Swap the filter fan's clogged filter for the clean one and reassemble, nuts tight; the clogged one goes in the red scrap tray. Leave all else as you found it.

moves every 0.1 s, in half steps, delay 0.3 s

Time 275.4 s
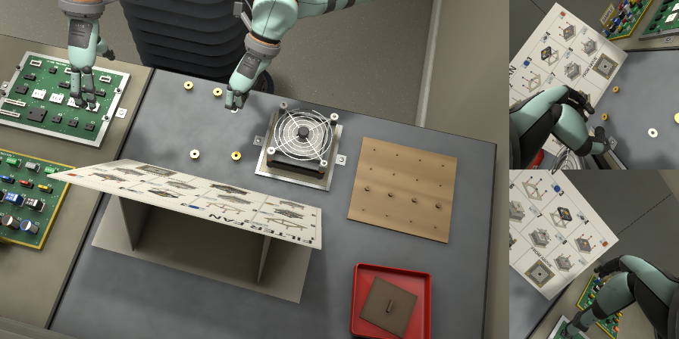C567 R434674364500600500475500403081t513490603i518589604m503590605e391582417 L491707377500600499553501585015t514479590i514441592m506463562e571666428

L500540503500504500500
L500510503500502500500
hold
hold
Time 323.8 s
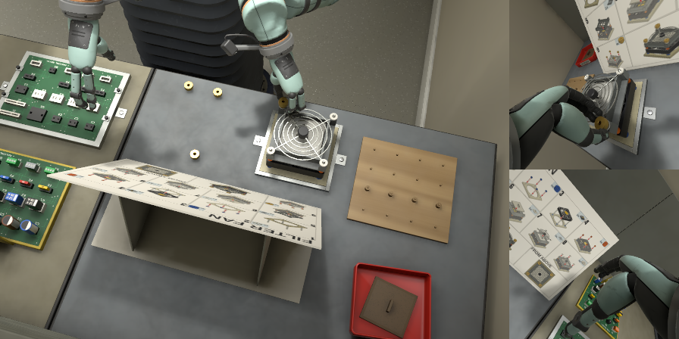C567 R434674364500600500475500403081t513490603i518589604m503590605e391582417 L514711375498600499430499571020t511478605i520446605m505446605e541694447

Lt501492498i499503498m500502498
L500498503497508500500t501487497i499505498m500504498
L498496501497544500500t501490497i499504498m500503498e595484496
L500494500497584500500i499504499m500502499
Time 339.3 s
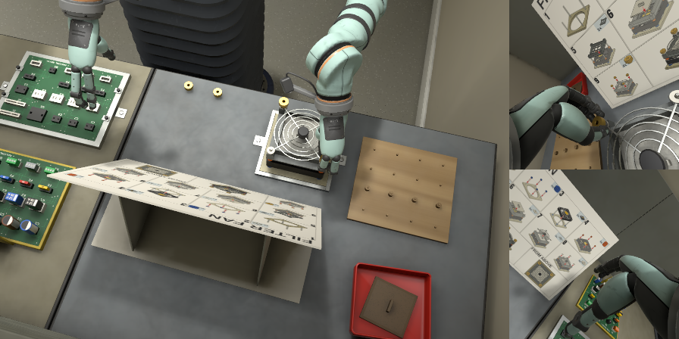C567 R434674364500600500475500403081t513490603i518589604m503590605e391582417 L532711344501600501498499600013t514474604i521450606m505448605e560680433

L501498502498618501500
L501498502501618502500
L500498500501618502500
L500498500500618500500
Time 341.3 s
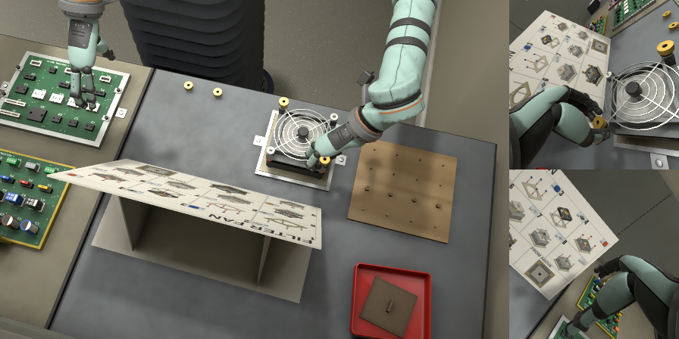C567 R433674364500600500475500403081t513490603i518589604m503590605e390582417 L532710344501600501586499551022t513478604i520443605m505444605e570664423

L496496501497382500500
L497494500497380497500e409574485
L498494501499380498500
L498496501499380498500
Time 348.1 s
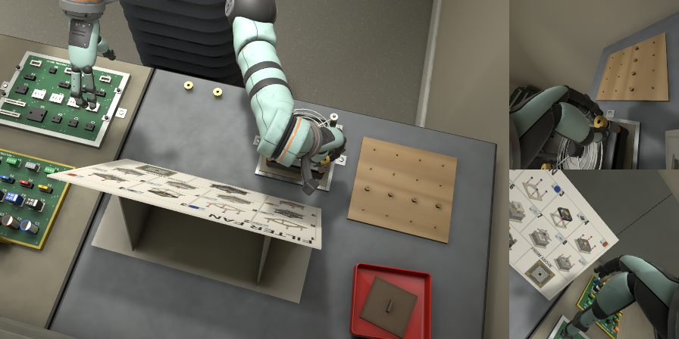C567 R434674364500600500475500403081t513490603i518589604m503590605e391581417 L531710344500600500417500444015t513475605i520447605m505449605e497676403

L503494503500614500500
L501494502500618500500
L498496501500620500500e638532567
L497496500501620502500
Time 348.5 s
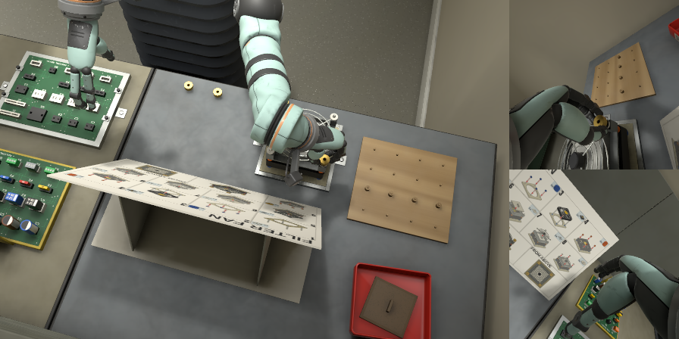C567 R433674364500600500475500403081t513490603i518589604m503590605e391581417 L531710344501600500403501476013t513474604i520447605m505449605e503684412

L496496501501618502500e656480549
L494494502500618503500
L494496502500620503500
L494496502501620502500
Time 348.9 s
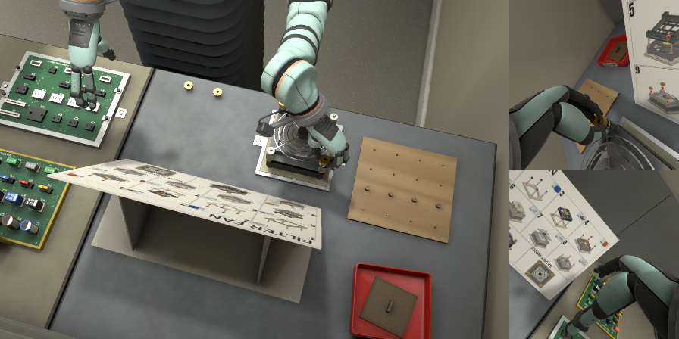C567 R434674364500600500475500403081t513490603i518589604m503590605e391582417 L532710344501600500421501561013t513474604i520447605m505450605e531691427

L495496504501618502500
L495496504500616503500e562438487
L495496504500616503500
L495496504500616503500e504466449
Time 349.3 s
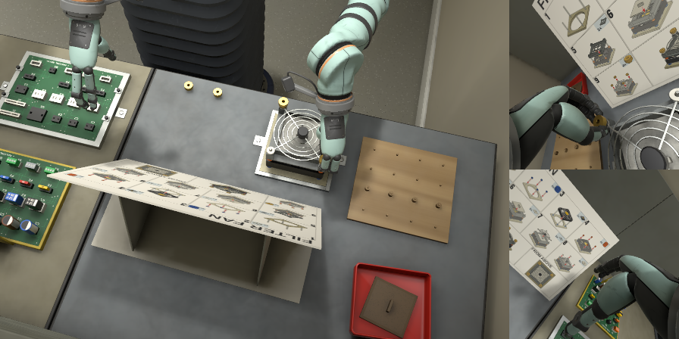C567 R434674364500600500475500403081t513490603i518589604m503590605e391582417 L532711344501600501499499600013t513474604i520447605m505449605e561680433

L495496504501616502500
L495496504501618502500
L497496505501618502500t501488496i500503499
L497494505500618500500
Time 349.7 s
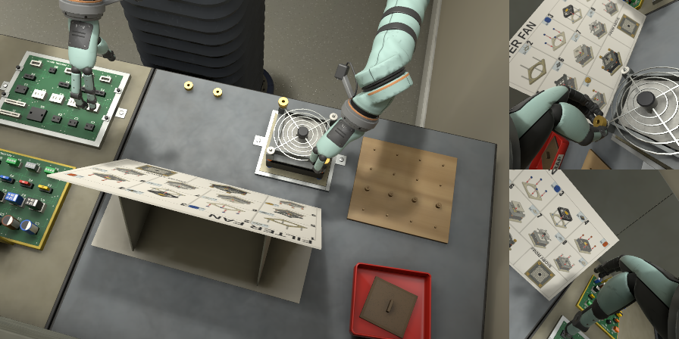C567 R434674364500600500475500403081t513490603i518589604m503590605e390581417 L532711344500600500577499564013t512474604i520448605m505450605e569668427

L497494505500620500500
L497496505502620499500t501490497m500504498
L497494505500618497500t500497500i500501500m500501500
L497494505500602497500t500501500i500499500m500499500
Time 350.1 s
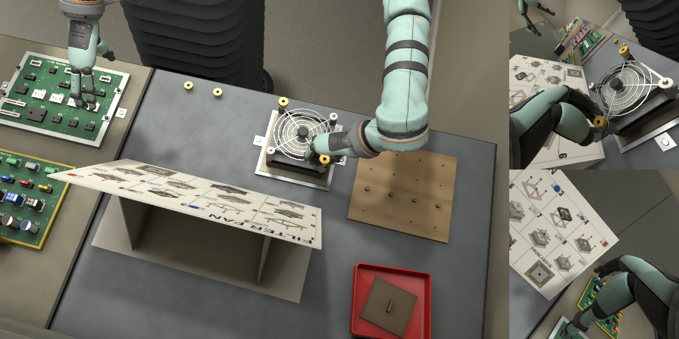C567 R434674364500600500475500403081t513490603i518589604m503590605e390581417 L532711344499600500598501481013t512475604i520448605m505450605e561661408

L498494504500520497500i500498500m500498500
L498496504500432497500t499501500i500498500m500497500
L501496504499392498500t500501500i500498500m500497500
L503496503500384500500i500499500
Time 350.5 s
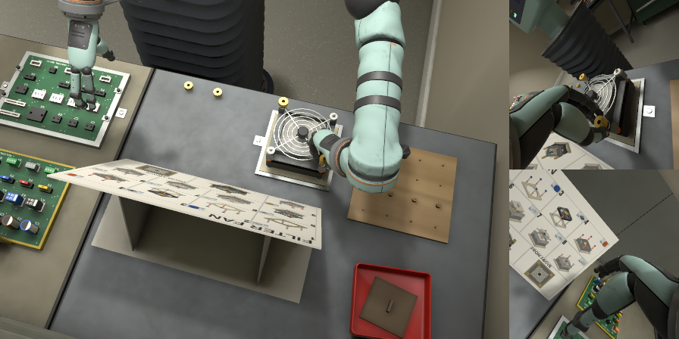C567 R433674364500600500475500403081t513490603i518589604m503590605e391581417 L531711344499600500551501414015t513476604i520448605m505450605e546654393

L501496504500382500500
L498496504500382500500
L497496503500382500500m500498500
L497496500498382501500m500498500e541522583
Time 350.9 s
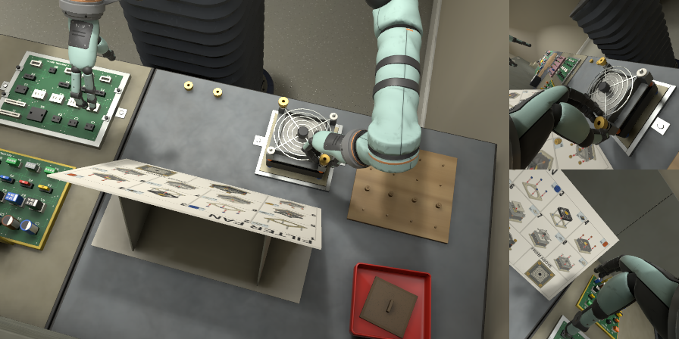C567 R434674364500600500475500403081t513490603i518589604m503590605e391581417 L531711344500600500593500464020t512478604i520446605m505447605e558659404

L498498501498380501500
L500498503498380501500i500499500m500498500e514522557
L497496503497382500500i500498501
L497494500497382500500e461558522
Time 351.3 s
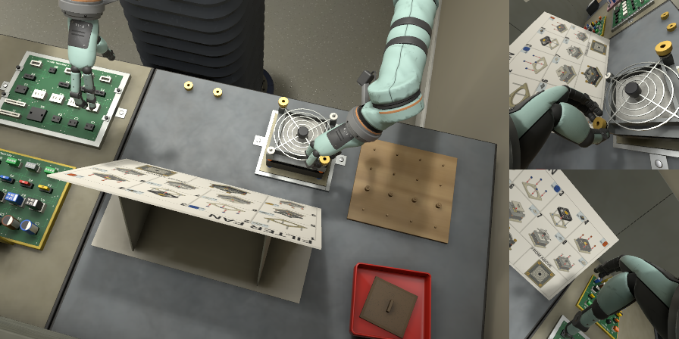C567 R433674364500600500475500403081t513490603i518589604m503590605e390581417 L531710344501600501587499550020t512478604i520446605m505445605e570664423

L497494500497380500500
L500496500499380498500
L500494500497380497500
L500494500497380497500
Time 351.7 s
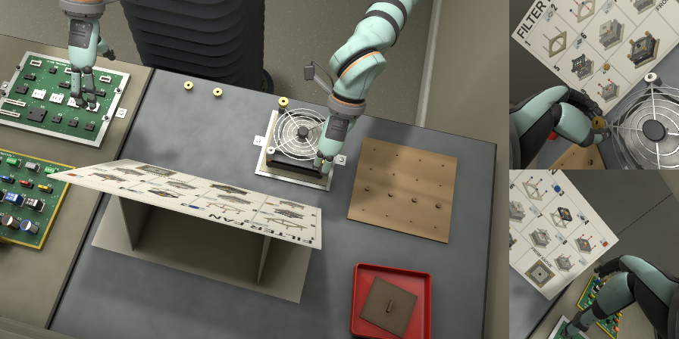C567 R434674364500600500475500403081t513490603i518589604m503590605e391582417 L531711344499600501516499599022t512478604i520444605m505444605e569671432

L498494501499380498500
L498496501500380497500
L498496504502380496500
L497496505502380496500t500497500i500504500m500503500
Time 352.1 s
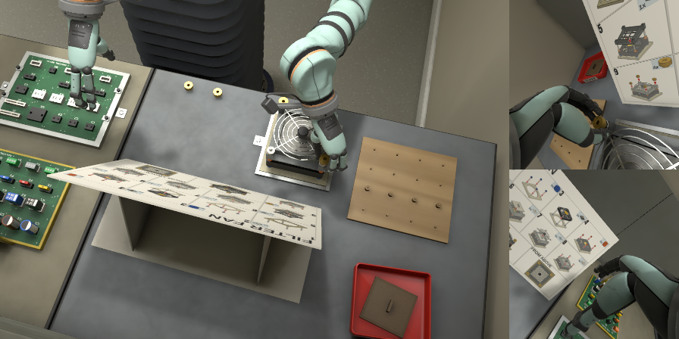C567 R434674364500600500475500403081t513490603i518589604m503590605e391582417 L532710344498600500433499574022t512478604i520444606m505443605e546686427

L497496505502380496500t500495500i500506500m500505500
L494496505502390496500t500495500i500506500e395420418
L492496506503432497500t501500500i500506500m500505500
L492496506503478497500i500506500m500500499
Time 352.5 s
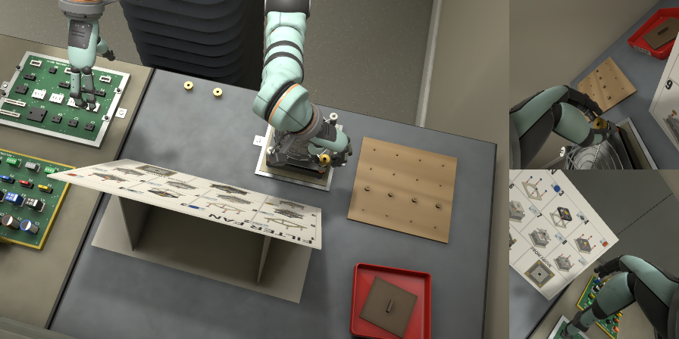C567 R433674364500600500475500403081t513490603i518589604m503590605e391581417 L532710343498600499400498493022t512478604i520444606m505444605e511687415

Lt501495499i499504499m500503499
Lt501488497i498505497m500505497
L494496505502508499500t501484495i498507496m500507497
L495496504500548497500
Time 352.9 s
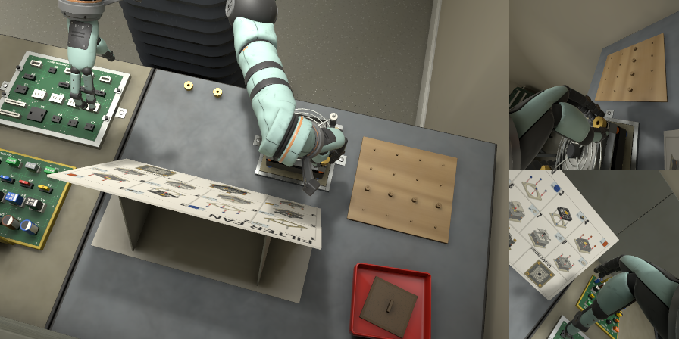C567 R434674364500600500475500403081t513490603i518589604m503590605e391581417 L532710344499600499417499444016t512477605i521450606m505447606e497676404

L497496505500592497500t501487496
L497494505502612499500
L497496505500616500500
L497496505500618500500e636534569
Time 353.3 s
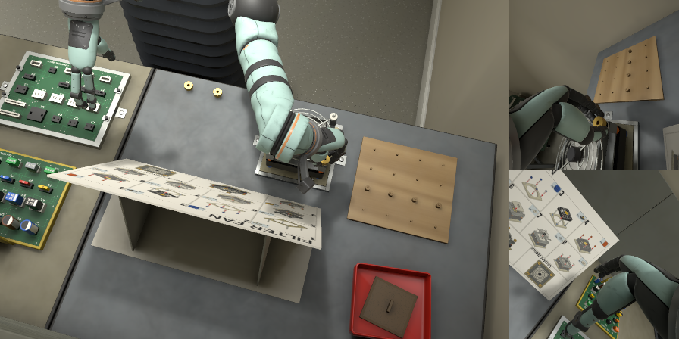C567 R434674364500600500475500403081t513490603i518589604m503590605e391581417 L532711343500600499409500457013t513474604i521450605m506448605e499679407

L498496504500618500500
L498496504500618500500
L497496503501618502500
L497496503501618502500t499488496
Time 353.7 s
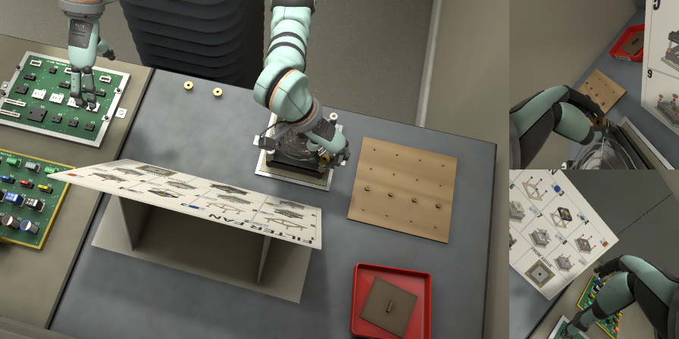C567 R434674364500600500475500403081t513490603i518589604m503590605e391581417 L531710344501600499409501542013t514474604i521449605m506448605e522691424

L498496504501618502500
L498496504500618503500
L500496503500616503500t501489497i498506498m499509497
L501496502500616503500e536444465
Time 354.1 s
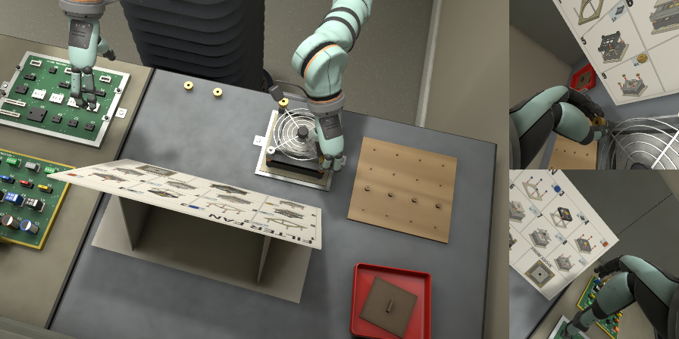C567 R434674364500600500475500403081t513490603i518589604m503590605e391581417 L531711344501600500476500597012t513473604i521450605m506447605e554684433

L502496499501616502500
L499496498501616502500e482474429
L499496498500616503500
L499496498500618503500
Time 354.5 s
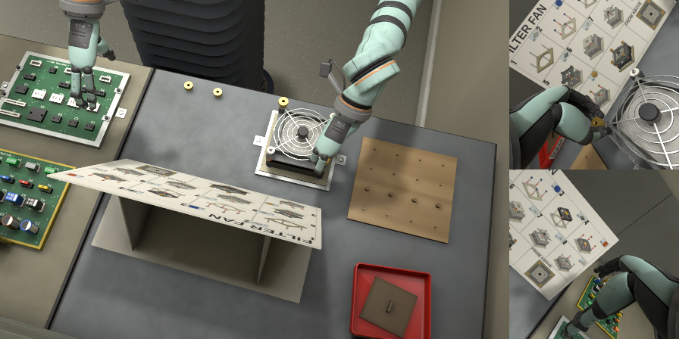C567 R434674364500600500475500403081t513490603i518589604m503590605e391581417 L531711345500600500561500579012t511473604i520452605m505447605e570670431

L497496500500618500500t500486496i500503500m500506498
L497496500500618500500
L494496500500618500500t499489497i500503499m500504498
L494496500499618498500t499496499i499501499m500501499
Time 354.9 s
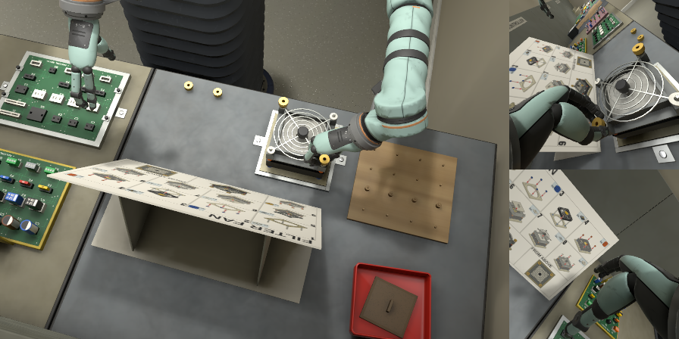C567 R434674364500600500475500403081t513490603i518589604m503590605e391582417 L531711344499600501600501503012t513475605i520452605m505449605e564664414

L496494501500602497500t499500500i499500499m500499500
L494494502500520497500t499501500i499499500m500498501
L494496502500432497500t499502500i500499500m500497501
L498496504499392498500t499501499i500498499m500497500
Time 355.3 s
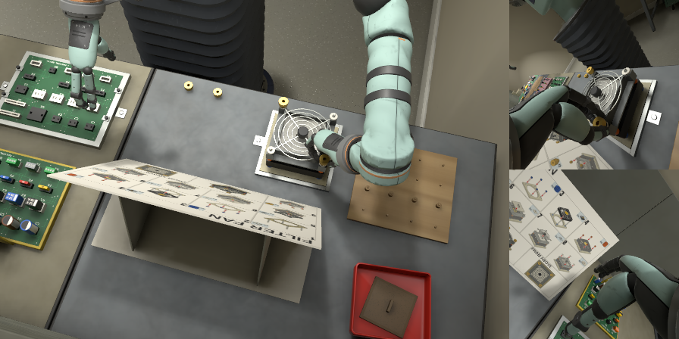C567 R434674364500600500475500403081t513490603i518589604m503590605e391582417 L532711344498600501565501424013t514475605i521451605m505449604e548656395

L503496503499382498500t499501499
L503496503500382500500i500498500m500498500
L500494503498382501500m500499500
L498494501498382501500t500499500i500497501m500499500
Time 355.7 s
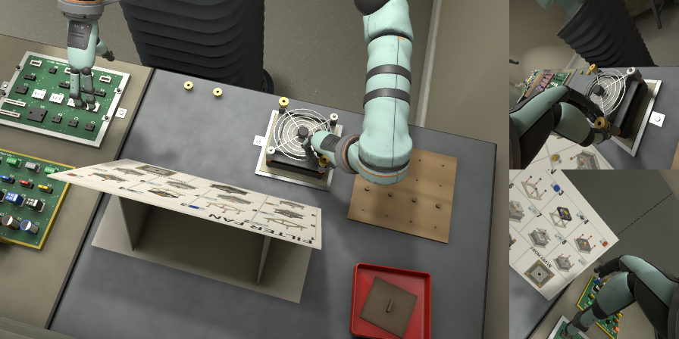C567 R434674364500600500475500403081t513490603i518589604m503590605e391581417 L531711344500600501589500455020t513480605i520449605m505446605e558660404

L498496501498382501500i500497500m500499500
L498496501497382500500i500497500e531514571
L498496501497382500500t499499500i500498500
L498496501498382501500m500499500e490538537
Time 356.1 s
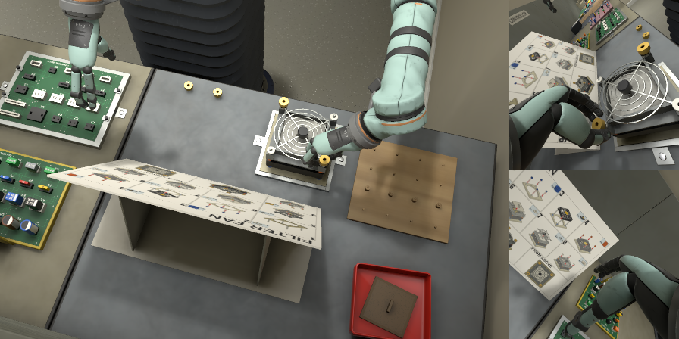C567 R434674364500600500475500403081t513490603i518589604m503590605e390581417 L531711344500600501595500530021t513480604i520447605m505445605e568663419

L498496501498382501500
L500494500497380500500
L500494497497380497500e405578486
L502494499497380497500m501501500
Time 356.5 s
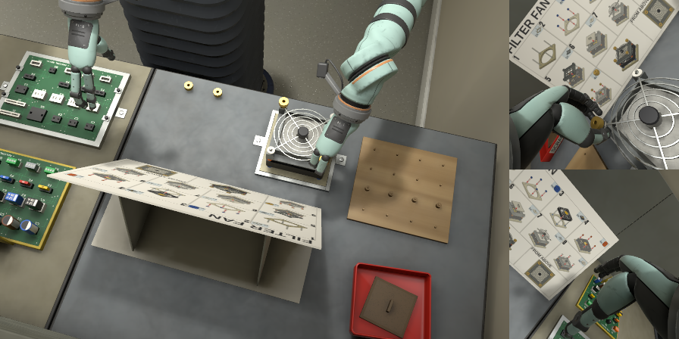C567 R434674364500600500475500403081t513490603i518589604m503590605e391582417 L531711345499600501537499593023t513479604i520444605m505443605e572668432

L500492500497378497500
L498494501500378497500
L498494501500380497500
L498494501502380496500m499500500
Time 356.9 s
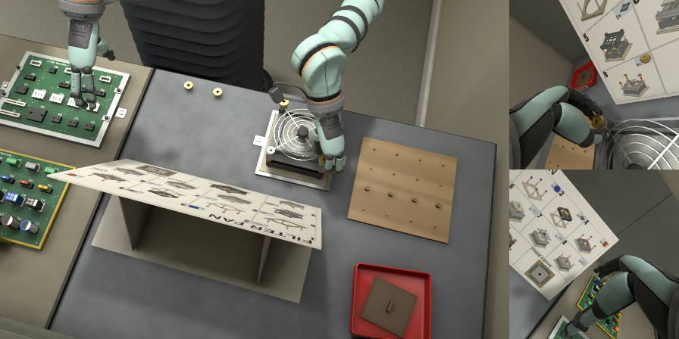C567 R434674364500600500475500403081t513490603i518589604m503590605e391581417 L531711344499600500451499587023t513478604i520444605m505443605e553683430

L498496504502380496500t500498500i500502500m499503500e357462427
L498496504502380496500t500495500i500504500m500505500e372436419
L497496505502390496500
L491498508505434496500t501500500i500504500m500505500
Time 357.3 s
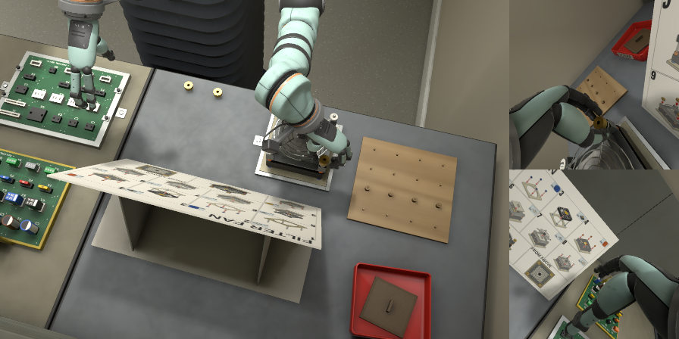C567 R434674364500600500475500403081t513490603i518589604m503590605e391582417 L532710343498600499401499515022t513478604i520444605m506443605e518689419

L492494506502478496500t501501500i500504500m500505500
L497494505500496497500t500496499i499502499m500501499
L498496504t501490498i499504499m500503498
Lt501485496i499505498m499505497
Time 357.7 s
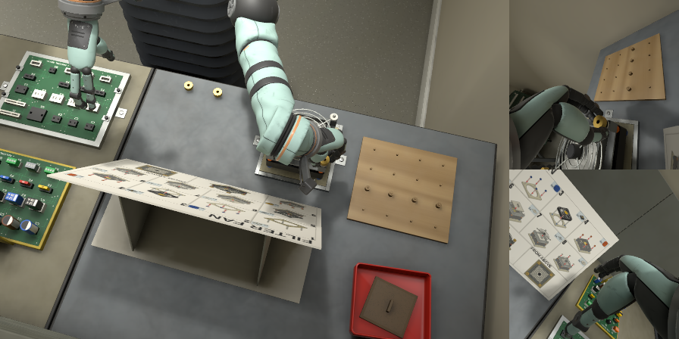C567 R433674364500600500475500403081t513490603i518589604m503590605e391581417 L531711344500600500417500445016t512476605i520447605m506447605e498676404

L497496503500508500500t501490498i499504499m499503499
L500494503500550500500t501492498e518534534
L501494502500594500500i499505498
L501494502500614500500i499506498m500504498
